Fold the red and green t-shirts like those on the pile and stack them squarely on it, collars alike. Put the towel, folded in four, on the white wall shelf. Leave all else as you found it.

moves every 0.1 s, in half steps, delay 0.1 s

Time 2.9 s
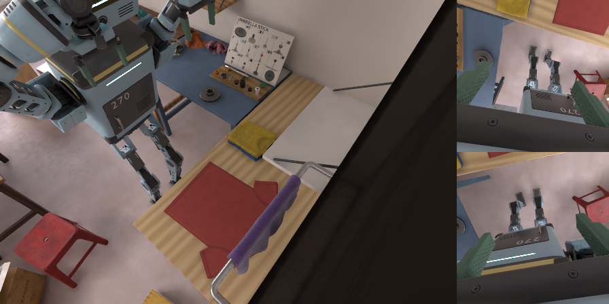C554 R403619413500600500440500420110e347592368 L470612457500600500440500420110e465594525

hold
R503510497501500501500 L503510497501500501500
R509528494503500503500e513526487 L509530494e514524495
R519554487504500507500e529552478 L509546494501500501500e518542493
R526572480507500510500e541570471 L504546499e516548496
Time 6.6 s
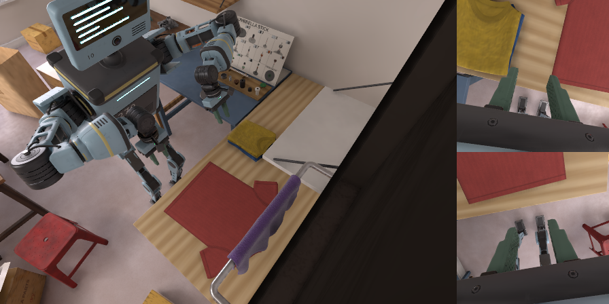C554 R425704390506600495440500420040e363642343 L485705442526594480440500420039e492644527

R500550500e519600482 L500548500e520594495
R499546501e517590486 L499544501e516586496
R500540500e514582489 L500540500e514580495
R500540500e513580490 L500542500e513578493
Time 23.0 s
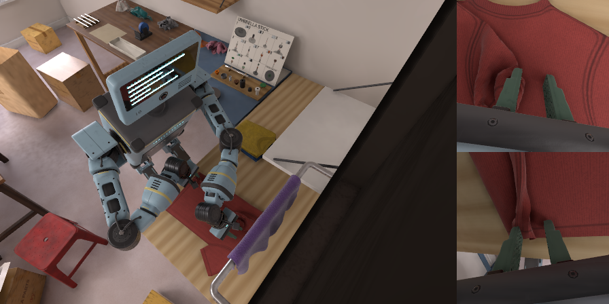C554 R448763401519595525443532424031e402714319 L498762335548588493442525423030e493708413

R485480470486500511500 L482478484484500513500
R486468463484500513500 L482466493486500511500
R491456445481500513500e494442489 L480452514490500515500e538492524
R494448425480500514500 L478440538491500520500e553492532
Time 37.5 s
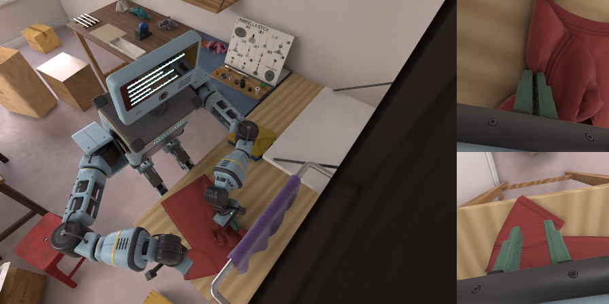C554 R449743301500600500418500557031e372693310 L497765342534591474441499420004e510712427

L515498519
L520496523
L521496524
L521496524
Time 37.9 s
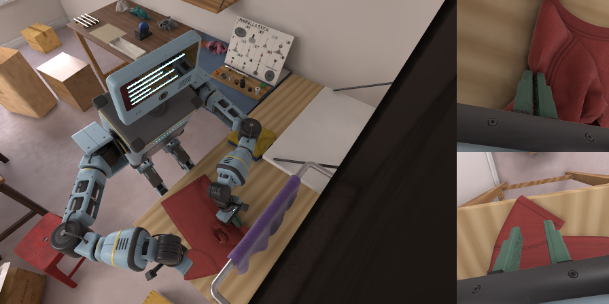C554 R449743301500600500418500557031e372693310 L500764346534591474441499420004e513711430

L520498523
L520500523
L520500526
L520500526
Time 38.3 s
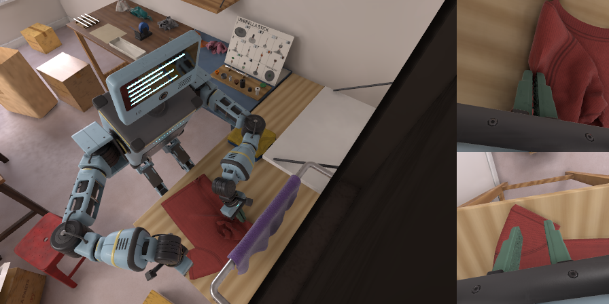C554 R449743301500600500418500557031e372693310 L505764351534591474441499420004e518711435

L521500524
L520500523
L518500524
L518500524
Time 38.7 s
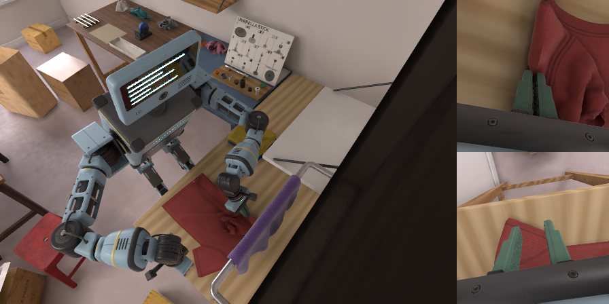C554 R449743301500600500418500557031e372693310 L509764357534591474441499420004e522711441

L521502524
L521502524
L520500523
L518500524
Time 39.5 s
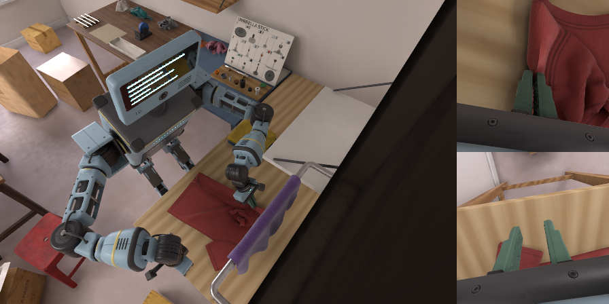C554 R449743301500600500418500557031e372693310 L517764367534591474441499420004e528710452

L503500506
hold
hold
R529500533501488493500 L503500500496500504500
R556500566503474486500 L503502500490500507500
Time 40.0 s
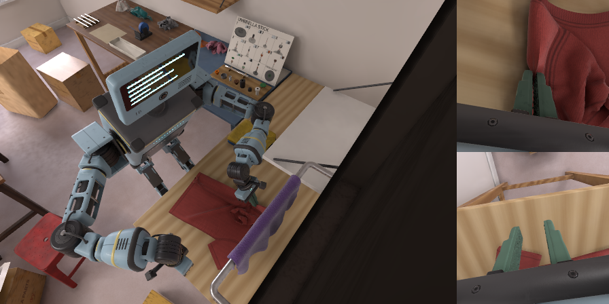C554 R449743301500600500418500557031e372693310 L518764368534591474441499420004e529710454

R568500579503470486500 L504502501487502510500
R570502577504470484500 L503502500486502511500
R570502574503470483500 L503502500486500511500
R568504573502470482500e547504508 L503502500487500510500
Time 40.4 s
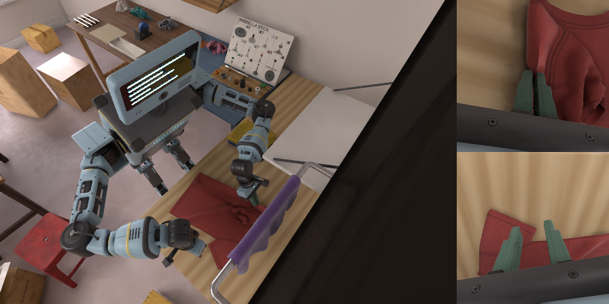C554 R462743316510599503408508539031e379695310 L519764368527590466440488421004e531712460

R570504572500472483500 L503500500486500511500
R573508572499472482500 L504500499484500513500
R573512572499472482500 L504502499483500511500
R567512566499474482500 L503502500484500510500
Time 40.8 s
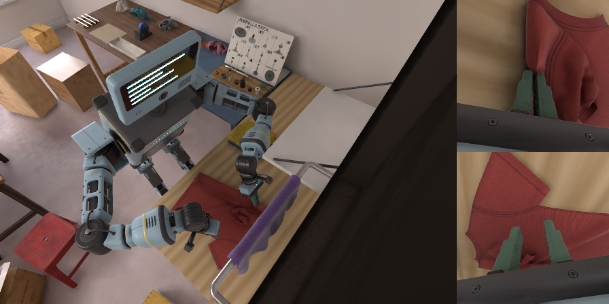C554 R477744332522597507404520519031e390697312 L520764368520588457442475422004e532715466

R543506539500484489500 L503500500490500507500
R515502513
hold
hold
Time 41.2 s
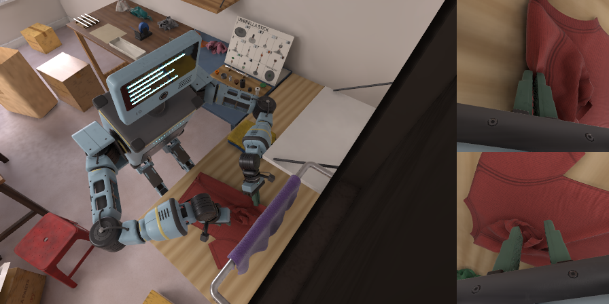C554 R487746342528595510404528506031e397699315 L520764368515585450444466425004e532716470

R500500500500500500504 L500502500500500500518
hold
L500500500
hold
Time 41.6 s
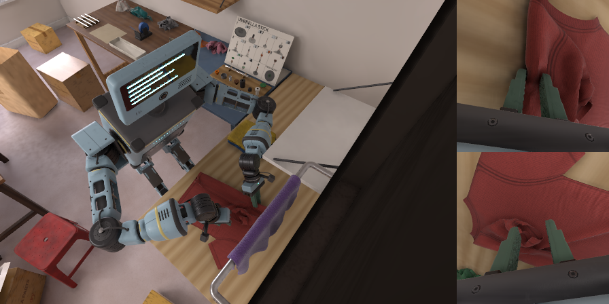C554 R487746342529595510404528506035e397699315 L520764368515585450444466425022e532717470

R500500500500502500500 L503496503500500500508
R504500499500508503500 L505470514501502499500
R510500499501516507500 L510446530504504499500
R517502503503520511500 L507436547510510496500
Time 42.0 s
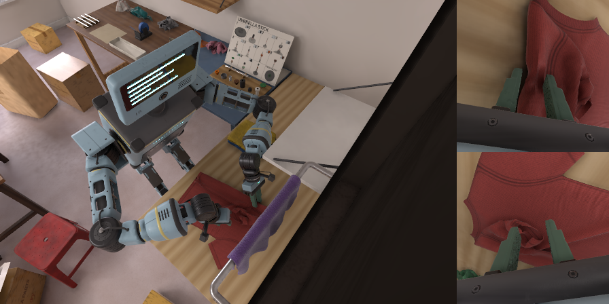C554 R487746341528596509404527509035e397699315 L521762369515586451443467425030e533715471

R520506503503524511500 L501442561516514493500
R524510505501524513500 L493448573518516490500
R525512506501524513500 L489454580518518490500
R525512509501524513500 L481462580518518490500
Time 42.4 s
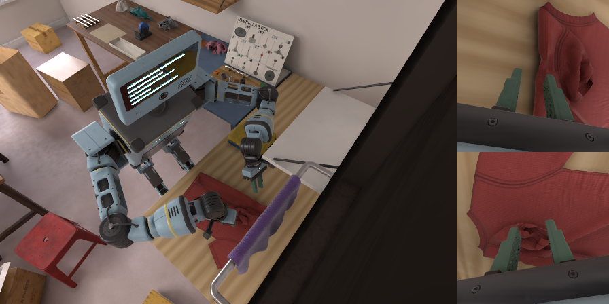C554 R491747342521598507405519526035e405698318 L521749382516589458435477428030e536706479

R525514509501524513500 L474468576518518490500
R527514510498522513500 L465472567521518490500
R525516512498522513500 L461476560521520490500
R524516513497522511500 L454480559521520493500
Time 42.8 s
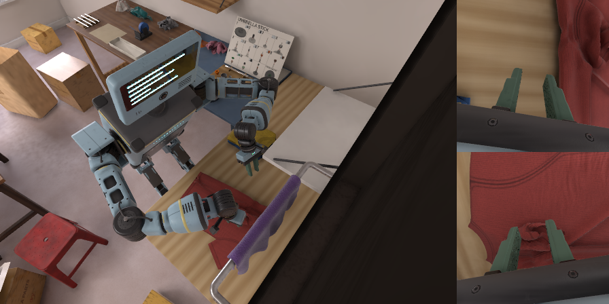C554 R497750344512599505410509542035e415698324 L516742398518593468424492435030e536700487

R521520513496520513500 L448484559521520493500
R522520514496520513500 L441486557521520493500
R521520516496520510500 L441492552521518493500e502476482
R513512510497512506500 L463496531513512496500
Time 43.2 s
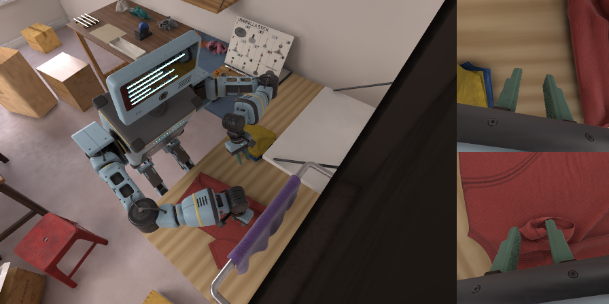C554 R502754347503600501417502556035e424699331 L505738411519596480415506447030e537696486

R504504504 L486498511
hold
hold
hold
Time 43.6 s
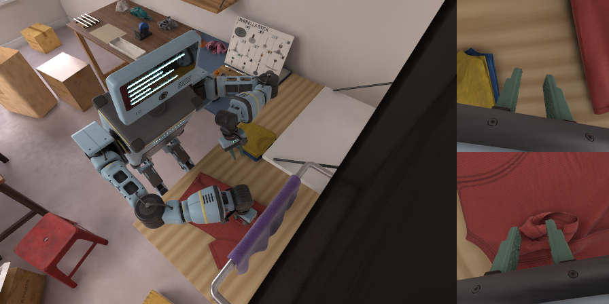C554 R503756348500600500420500560035e427699334 L500737416520597484413511452030e537694485

hold
L499502499
hold
L499500499
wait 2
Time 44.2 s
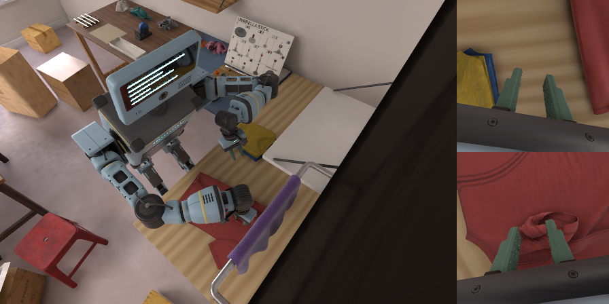C554 R503756348500600500420501560035e427699334 L500737415520597484413510452030e537694484

hold
R501518507
R501536513501500501500
R500540511
R500530503
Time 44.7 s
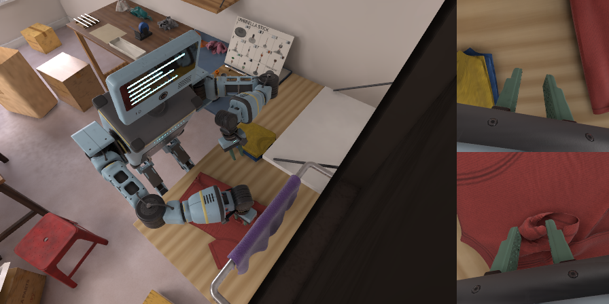C554 R503760350500600500420500560035e428701335 L500737415520597484413510452030e537694484

R500522500
R500516500
hold
R500502500
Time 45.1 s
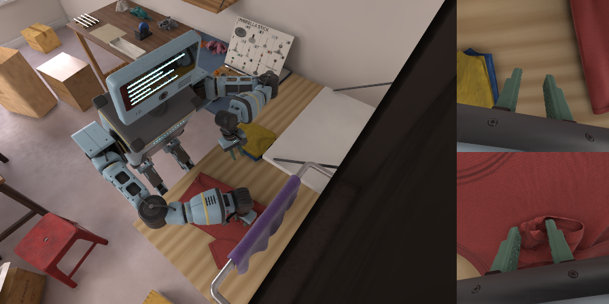C554 R503765350500600500420500560035e428704336 L500737415520597484413510452030e537694484

R500500500500500500490
R500500500500500500490
R500500500500500500490
R500500500500500500490
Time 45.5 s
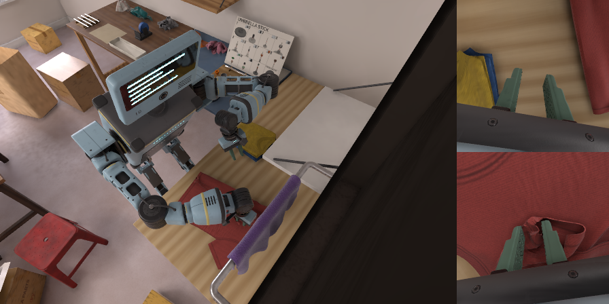C554 R504765350500600500420500560025e428704336 L500737415520597484413510452030e537694484

R500500500500500500491
R500500500500500500493
R500500500500500500495
hold
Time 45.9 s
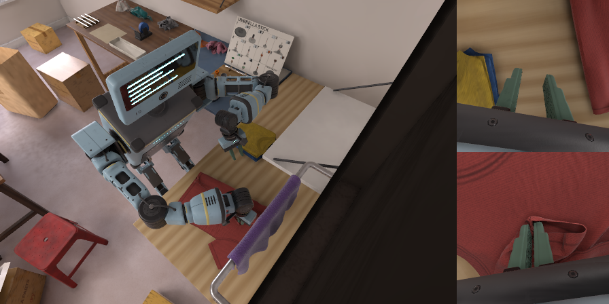C554 R504765350500600500420500560005e428704336 L500737415520597484413510452030e537694484

hold
hold
hold
hold
hold
hold
hold
hold
R500500500
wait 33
R500498500
R501490501
R504480504
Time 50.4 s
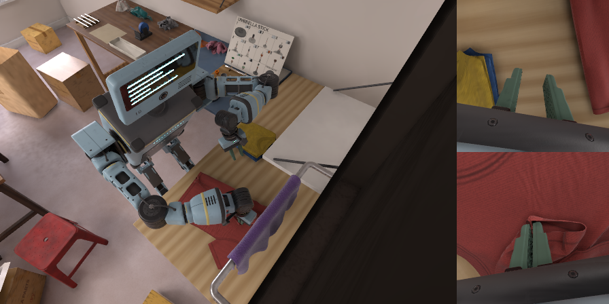C554 R504765350500600500420500560003e428704336 L500737415520597484413510452030e537694484

R508468511
R511458517500500497500
R514450520497500489500
R517448520495500483500
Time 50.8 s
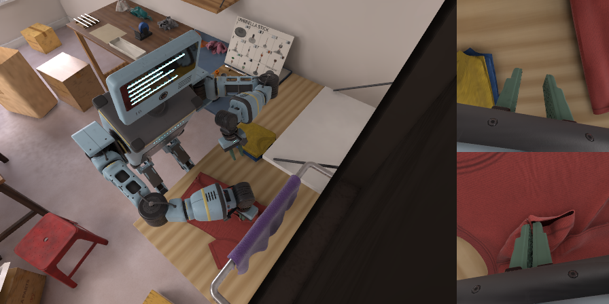C554 R505757353502600500420501560003e429701336 L500737415520597484413510452030e537694484

R510466513496502487500
R504488504
hold
hold
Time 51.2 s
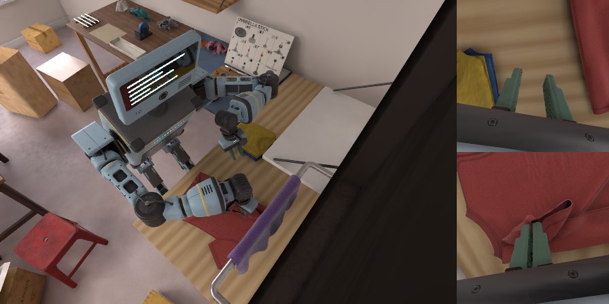C554 R507751355509600498421509560003e428697335 L500737415520597484413510452030e537694484

hold
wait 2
R508482511497500491500
R515464524495500483500e496474496
R518456530493500479500 L500500500
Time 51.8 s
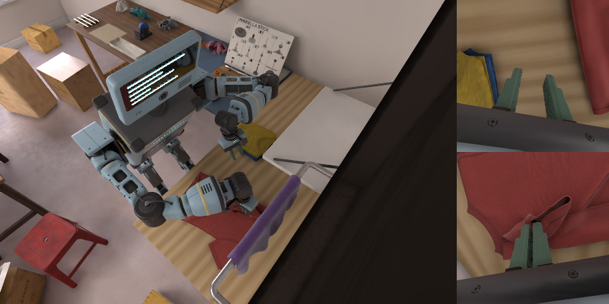C554 R509749357513599497421513560003e428697335 L500737415520597484413510452030e537694484

R519460531493502479500
R524464533493502479500
R525464534493502479500
R525468537493500482500
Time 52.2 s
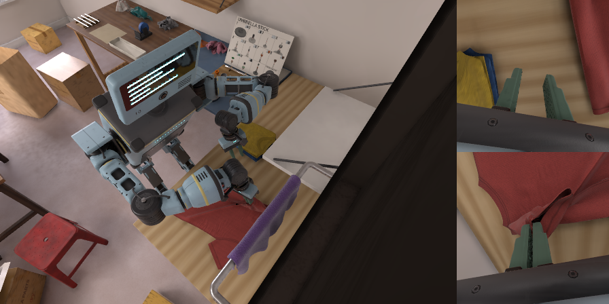C554 R513740364529595491425528560003e427691335 L500738415520597484413510452030e536694484

R526470538495500483500
R528474540496502484500
R529476541496502484500
R532476544497502486500
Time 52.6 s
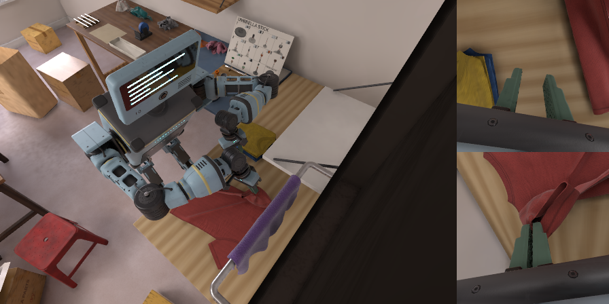C554 R519734372540591487430539560003e430688338 L500737415520597484413510452030e536694484

R533476548499502487500
R535480550499502487500
R533484548499502487500
R522490531497502491500
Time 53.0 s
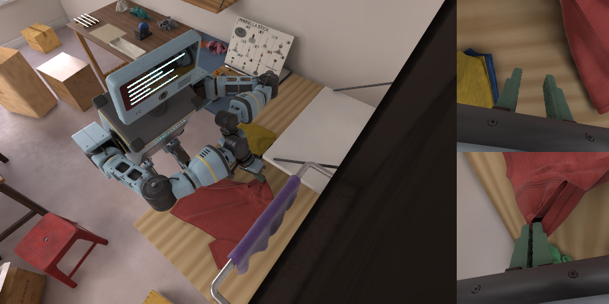C554 R526730383549586486435547560003e435686345 L500737415520597484413510452030e536694484

hold
hold
hold
hold
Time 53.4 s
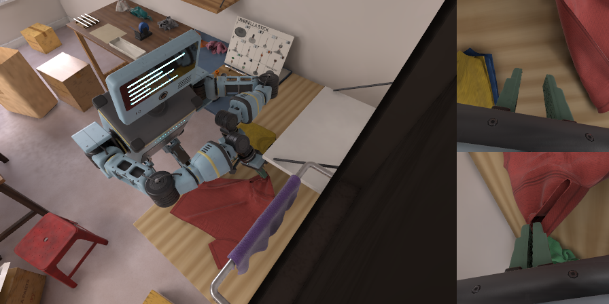C554 R528729385551585484437549560003e438686348 L500737415520597484413510452030e536694484

hold
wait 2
R485504479504502501500
R471508459510504504500
R467510449513504504500
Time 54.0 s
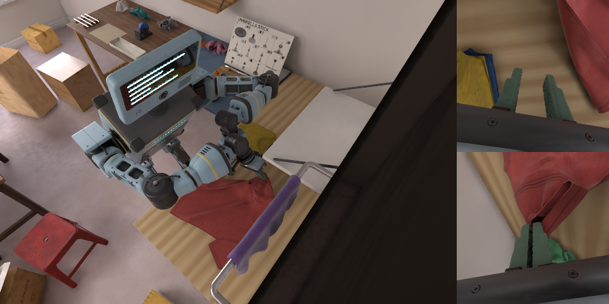C554 R526729382550585486437547562003e436686346 L500737416520597484413510452030e536694484

R467514452511504503500
R468516456510504504500
R471518456511504506500
R471522456513504504500
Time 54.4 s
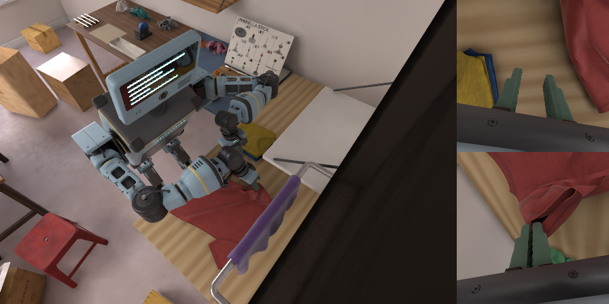C554 R519732372547588492437540567003e429689336 L500737415520597484413510452030e537694484

R471524456514506506500
R471528456515506507500
R472532457515506507500
R472536460515506507500
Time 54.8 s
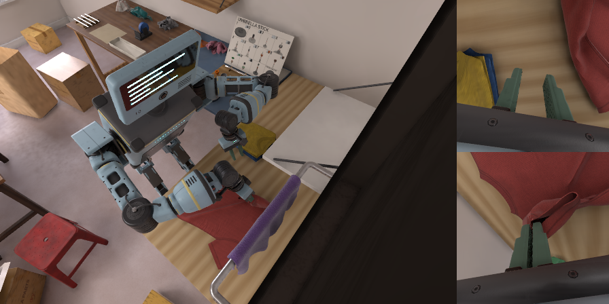C554 R512738362543590500439529574003e421694329 L500737415520597484413510452030e537694484

R474538462515506507500
R476540464515506507500
R479540467515506507500
R482542470515506507500
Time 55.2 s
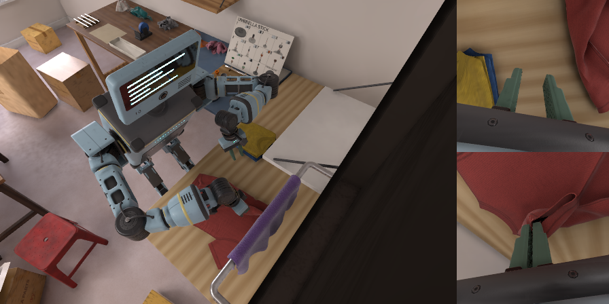C554 R507746354538592509441517579003e414700324 L500737415520597484413510452030e537694484

R483542472517506509500
R486544474517508509500
R486546477517508509500
R487548481517508509500
